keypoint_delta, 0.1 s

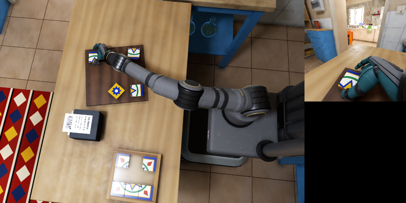R -279 1000 492, -69 72 -4, -6 0 100, 45, tips 13 -1 104, 13 78 105, 5 36 62. Base. Camera 1032, -1 97 26, 100 1 0

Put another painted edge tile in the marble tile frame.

R501509500499501509500501489t500509500i500492500m500500499 B500500500
